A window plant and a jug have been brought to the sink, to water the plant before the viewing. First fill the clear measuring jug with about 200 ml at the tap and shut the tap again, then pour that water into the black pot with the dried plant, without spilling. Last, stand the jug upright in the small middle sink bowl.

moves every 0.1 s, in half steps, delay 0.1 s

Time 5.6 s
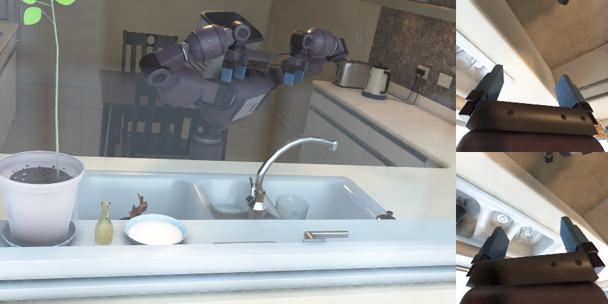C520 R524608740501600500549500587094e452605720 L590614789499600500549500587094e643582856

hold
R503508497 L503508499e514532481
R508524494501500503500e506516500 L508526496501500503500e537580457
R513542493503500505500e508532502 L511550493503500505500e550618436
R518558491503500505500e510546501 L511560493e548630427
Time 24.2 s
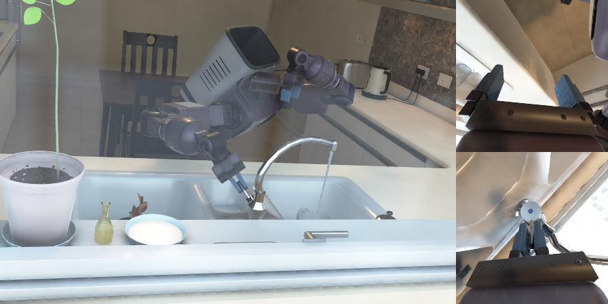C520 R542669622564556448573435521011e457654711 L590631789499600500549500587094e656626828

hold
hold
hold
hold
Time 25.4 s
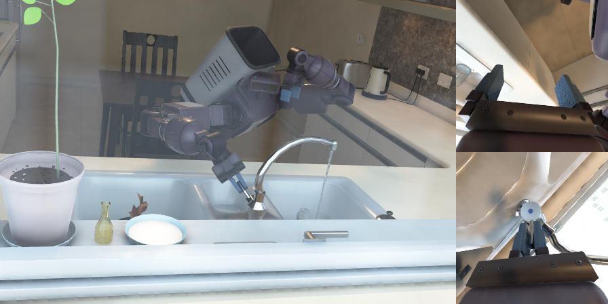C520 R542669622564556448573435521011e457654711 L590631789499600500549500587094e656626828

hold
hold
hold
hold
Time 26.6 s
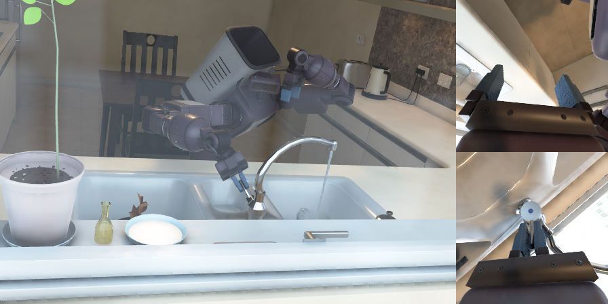C520 R543669623556562445582447523011e458651710 L590631789499600500549500587094e656626828

R511496504490500537500e523462488
R511496504490500537500e525464487
R511498504490500537500
R511498504489500536500
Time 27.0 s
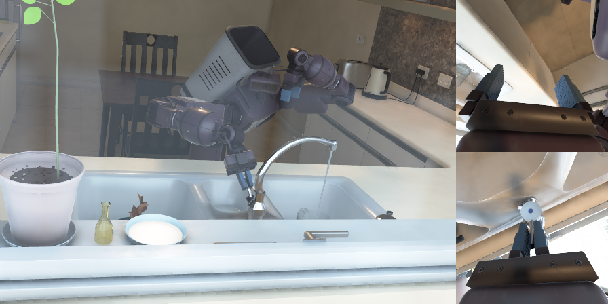C520 R546667623538571440593473526011e463643708 L590631789499600500549500587094e656626828

R511500504489500536500
R511500504491500535500
R508500502494500525500
R504500501496500513500
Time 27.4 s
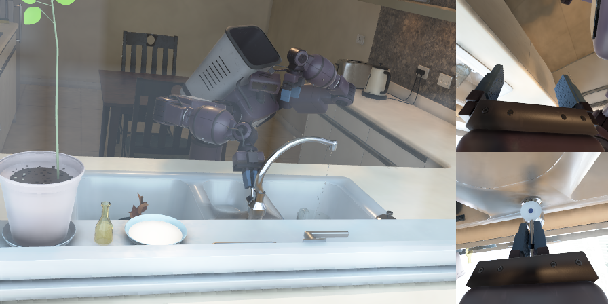C520 R549667624519573435596499527011e469639704 L590631789499600500549500587094e656626828

R502500501498500506500
hold
hold
R502500501501502504511
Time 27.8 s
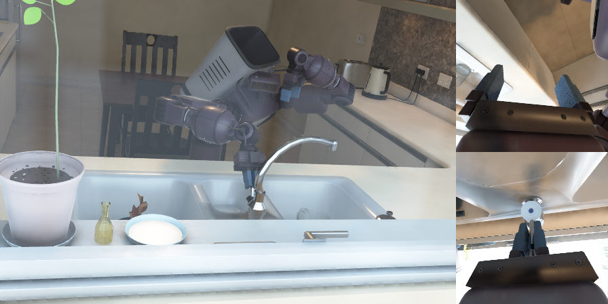C520 R549667624518573434596502529011e470638704 L590631789499600500549500587094e656626828

hold
hold
hold
hold
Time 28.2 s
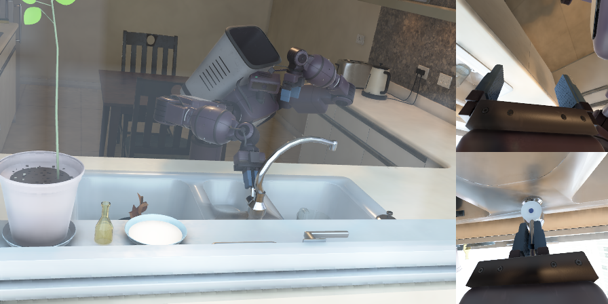C520 R549667624518573434596503529020e470638704 L590631789499600500549500587094e656626828

hold
R499496504500502500534
R496488511
R496474526
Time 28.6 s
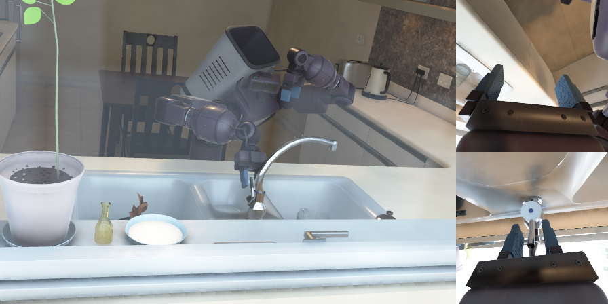C520 R549666625516573434596503528043e470638704 L590631789499600500549500587094e656626828

R497464541503502499500
R511468550510502501500e499490504
R533488555518502504500
R558514554525502506500
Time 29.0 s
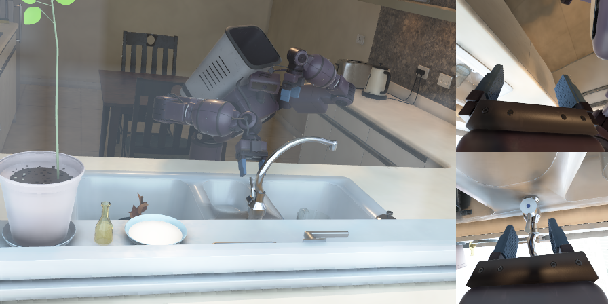C520 R550660634516576437596502527056e468638705 L590631789499600500549500587094e656626828

R576534551531502508500
R588544553537500510500
R592550554538500512500
R591550552536502511500
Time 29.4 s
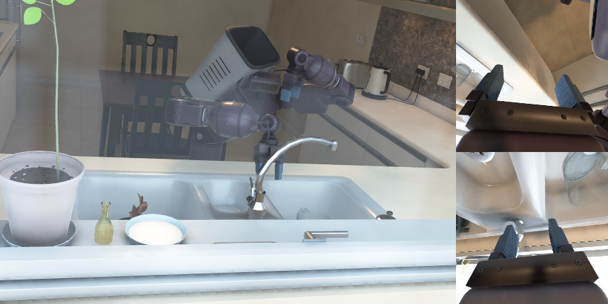C520 R567667645511590457596501527056e480637699 L590631789499600500549500587094e656626828

R591550552536502511500
R590550547535502509500
R588554540533500508500
R581556530529500507500
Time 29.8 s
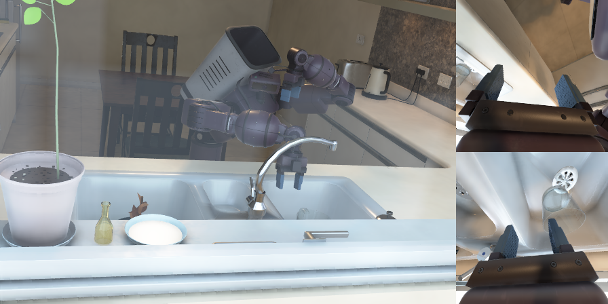C520 R586678656503598482597502526056e501636693 L590631789499600500549500587094e656626828

R573554521523500507500
R558544514517500505500
R541532511512500502500
R522518505506500500500
